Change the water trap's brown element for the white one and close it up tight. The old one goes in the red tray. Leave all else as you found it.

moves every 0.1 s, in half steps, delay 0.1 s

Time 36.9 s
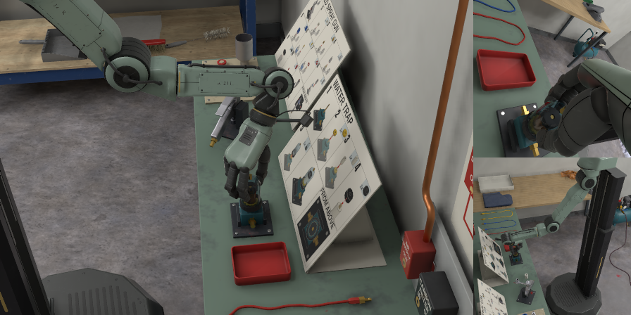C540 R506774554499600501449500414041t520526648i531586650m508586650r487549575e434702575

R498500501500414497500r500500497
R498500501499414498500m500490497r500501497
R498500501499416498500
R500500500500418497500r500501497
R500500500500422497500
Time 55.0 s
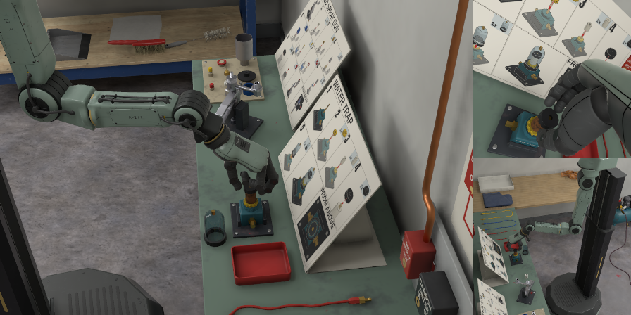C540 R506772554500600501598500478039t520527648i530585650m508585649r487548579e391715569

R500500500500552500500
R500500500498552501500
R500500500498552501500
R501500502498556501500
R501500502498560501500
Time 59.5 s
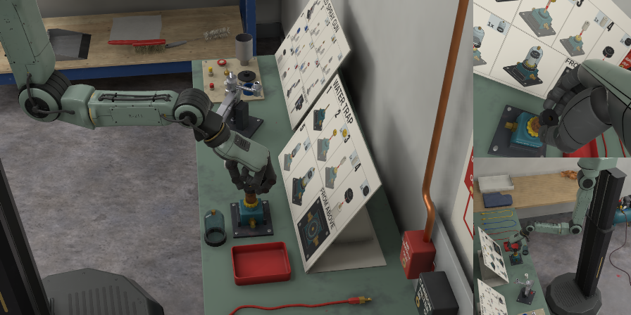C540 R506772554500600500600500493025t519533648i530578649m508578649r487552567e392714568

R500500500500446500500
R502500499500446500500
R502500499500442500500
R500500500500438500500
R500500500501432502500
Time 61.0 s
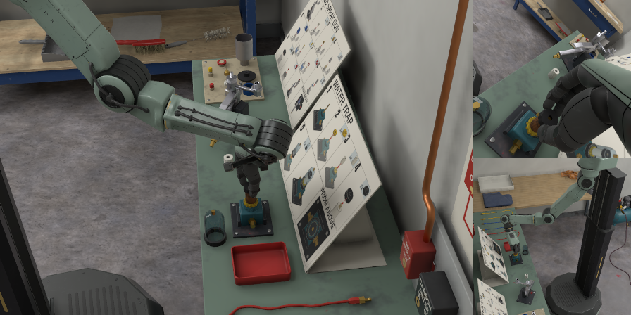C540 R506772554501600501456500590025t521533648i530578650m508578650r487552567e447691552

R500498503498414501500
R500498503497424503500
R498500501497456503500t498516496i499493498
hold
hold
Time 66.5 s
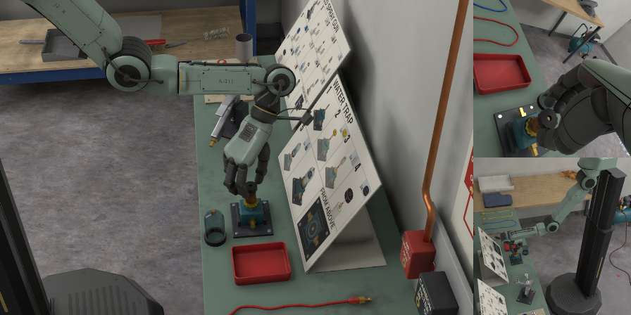C540 R506772554500600500431500427035t520529649i531583650m508583650r487548580e440698574

Rt500505500i500495500m500495500
R500500500500498500500t500502500i500499500m500499500
Rt500508498i499497499m499497499r500500498
R500502500500488500500t501515496i499494498m499494497r500500496
R500502500500458500500t501517495i499493498m500493497
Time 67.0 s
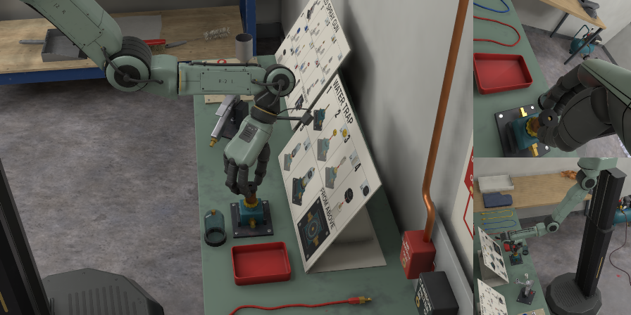C540 R506772554500600500433500426027t520532649i530579650m508579650r487549579e439699574

R498500501500430500500t501518495i499491498m500491497r500500496
R498500501499418498500i499492498r500500497
R499500498500414497500r500500497
R499500498502414499500r500501497
R500500500499416498500
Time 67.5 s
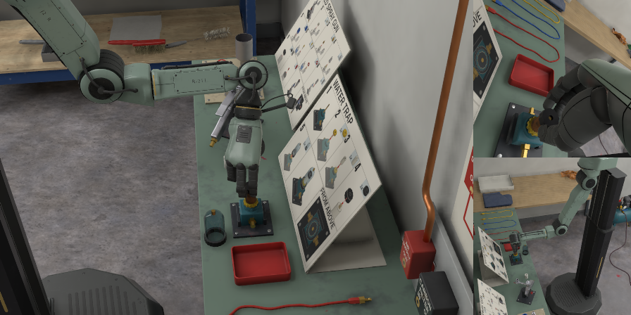C540 R506772554500600501488501401025t520533648i530578650m508578649r487549573e421708574

R500500500499418498500r500501497
R499500498500422497500
R499500498500430497500t500517495r500501497
R500500500500436497500
R502500499502440499500
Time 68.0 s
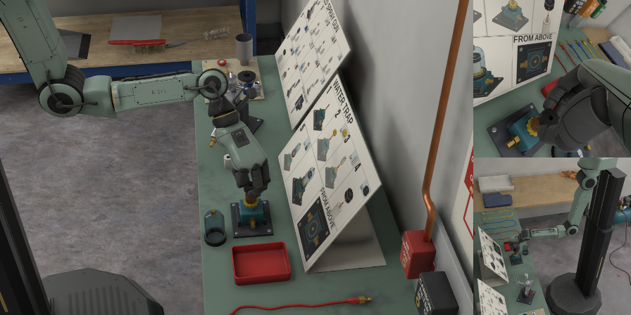C540 R506772554499600500563501423025t520533648i530578650m508578649r487550569e397714570

R502498499502442499500r500501499
R500498500500446497500
R502500499500448497500
R502500499502448499500
R502498499502450499500
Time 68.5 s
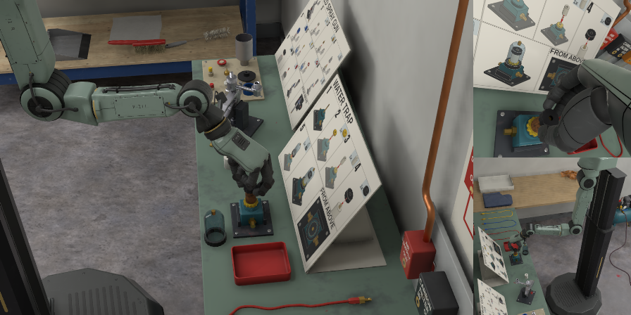C540 R506772554499600500594500466025t520533648i530577649m508578649r487551567e391714569

R502498499502450499500
R502500499502450499500
R502500499502448499500
R502498499500446500500
R502498499500446500500
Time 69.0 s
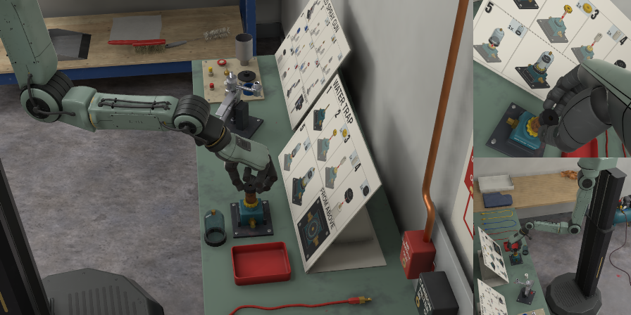C540 R506772554500600500599500514025t520533648i530577649m508578649r487551567e395714567

R502500499501442502500
R502500499503436500500
R503498500503430500500
R503498500501426502500
R503500500501422502500
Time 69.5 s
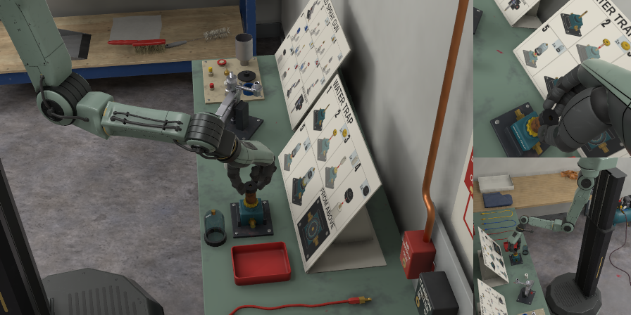C540 R506772554500600500573500568025t520533648i530577649m508578649r487551567e409711560

R503498500501418502500
R503498500501416502500
R503498500501414502500
R503498500501412502500
R503498500500414500500
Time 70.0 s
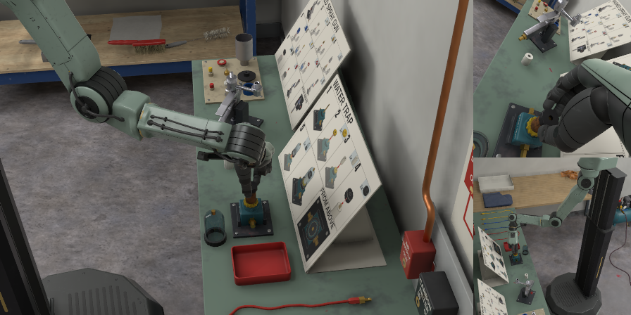C540 R506772553501600500502500600025t520533648i530577649m508578649r487551567e433700552

R503498503498414501500
R503498503500414503500
R501498502500414503500
R501498502498414501500
R501498502498426501500t499517495
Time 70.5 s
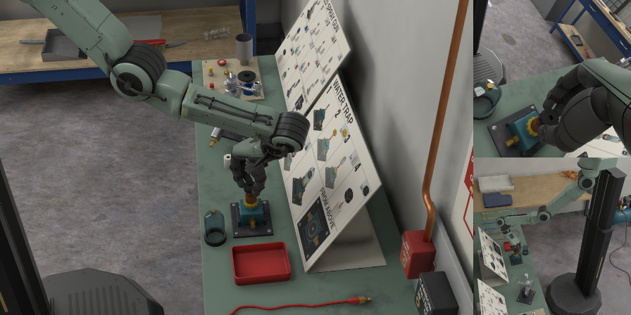C540 R506772553501600501428500570025t520533648i531578650m508578649r487551567e454686555

R500498503498460501500
hold
hold
Rt499515497i499494499m500494498
R500498503500502500500t500506499i500497499m500497499
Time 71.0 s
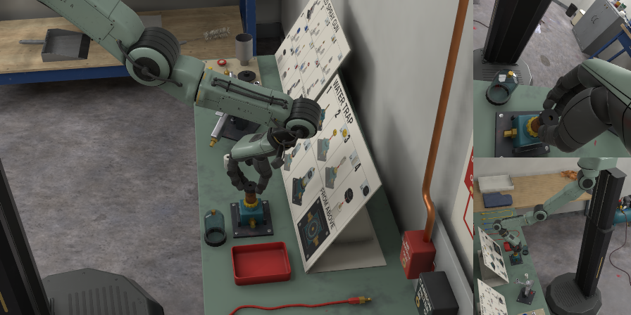C540 R506772553500600500413500549025t520533648i531578650m508578649r487551567e457683557

Rt501500500i500500499m500500499
Rt500500499i500501500m500501500
R501500502500502500500t500500499
R501500502500508500500t500500499i500501500m500501500
R500498500500538500500t500498500i500502500m500502500
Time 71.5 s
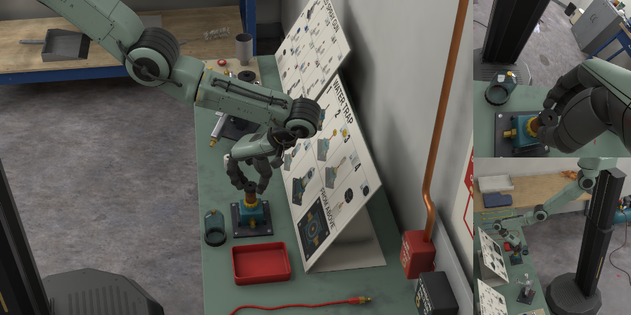C540 R506772554500600500414500551029t520531648i531579650m508579650r487551567e457683557

R500500500500570500500t499496500i499505500m500505500r500499502
R499500498500582500500i499505500r500499506
R497500497501586502500i500503500m500503500r500499506
R497500500502586499500r500499507
R498500501502586499500m500501500r500499506
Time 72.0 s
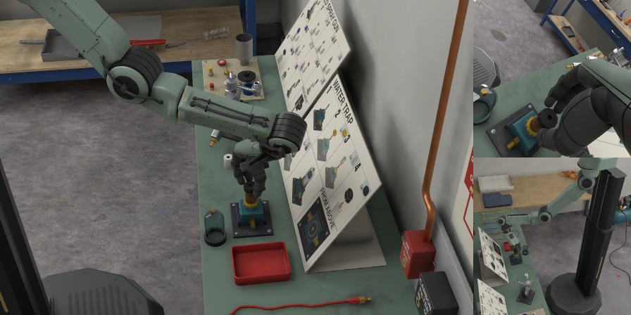C540 R506772553499600500465500594038t520527648i530585650m508585650r487550573e440696552

R498502501502586499500r500499505
R500502500502586499500r500499503
R497500500500586500500
R497500500500586500500
R498500501499584498500
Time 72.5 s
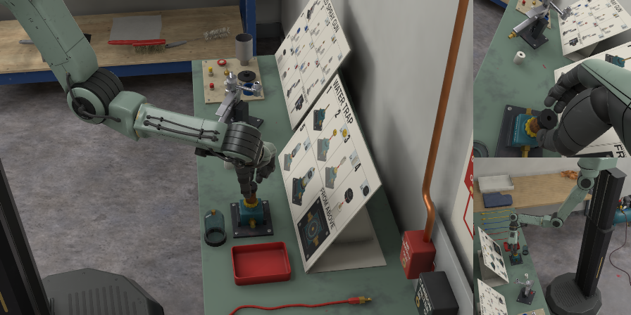C540 R506772554499600500545500589039t520527648i531585650m508585650r487548579e416709557

R498500501499580498500
R500500500500572497500
R500502500500568497500
R500502500499564498500
R498500501497558500500
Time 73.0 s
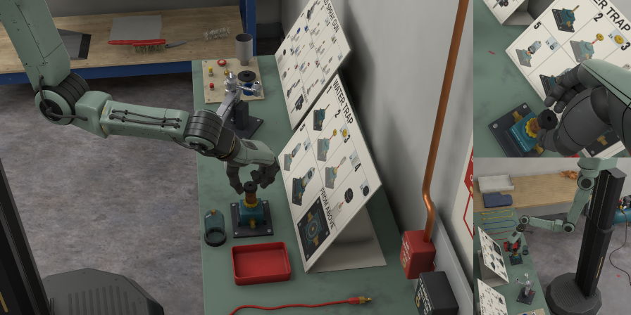C540 R506772554499600501592500538039t520527648i531585650m508585650r487548579e398714565

R498500501499554498500
R500500500499554498500
R500500500499552498500
R500500500499550498500
R500500500498550501500
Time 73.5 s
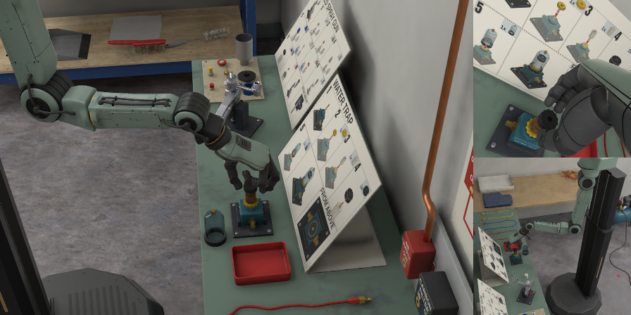C540 R506772554500600501599500487039t520527648i531585650m508585650r487548579e391714569

R500500500498550501500
R500500500499552498500
R500500500500552500500
R500500500498552501500
R500500500498558501500
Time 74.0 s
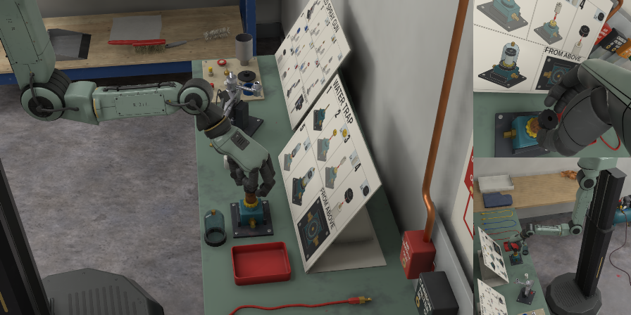C540 R506772554500600501581500442039t520527648i531585650m508585650r487548579e393714570

R501500502500562500500
R501500502501566502500
R500500500500572503500
R500500500500578503500
R501500502500582503500
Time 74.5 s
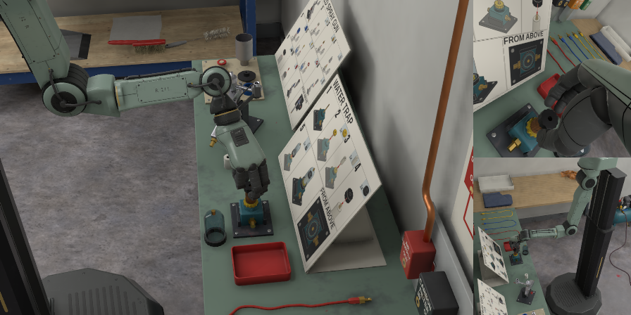C540 R506772554501600501530500405039t520527648i531585650m508585650r487548579e409712573

R501500502500584503500
R501500502500584503500
R500498500501584504500
R500498500503584503500
R500498500503572503500
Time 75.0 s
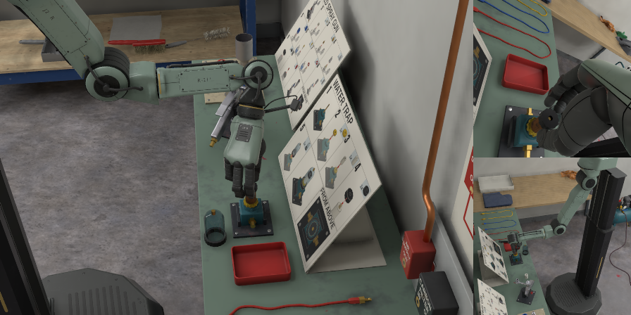C540 R506772554501600500452500412039t520527648i531585650m508585650r487548579e434702575

R499498498503540503500
R500498500501512502500
R498500501
hold
Rt500501500i500498500m500498500
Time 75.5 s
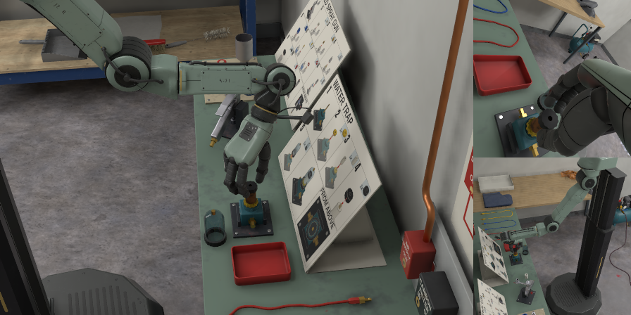C540 R506771554500600500431500428039t520527648i531585650m508585650r487548579e440698574

Rt500504500i500496500m500495500
R500500500501498502500t500508500i500496500
R499500498t500503500i500496500m500495500
Rt500502500i500496500m500496500
Rt500499500i500501500m500499500
